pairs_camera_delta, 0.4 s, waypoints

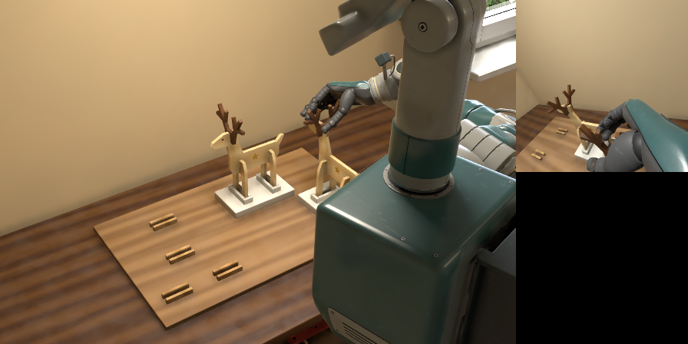R 133 -115 1544, -65 76 -3, -62 -51 59, 33, tips 13 18 126, 19 68 127, 5 64 125, -13 109 120, -28 102 103. Base. Camera 1035, -1 -82 -58

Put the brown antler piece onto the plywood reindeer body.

position x=+0 y=+0 z=+0 grip=+40 thumb thumb_x=-5 thumb_y=-23 thumb_z=-2 index index_x=+1 index_y=+19 index_z=+0 middle middle_x=-1 middle_y=+17 middle_z=+2 ring ring_x=+0 ring_y=+0 ring_z=+0 little little_x=+0 little_y=+2 little_z=-1 | base forward=+0 left=+0 turn_left=+0.0
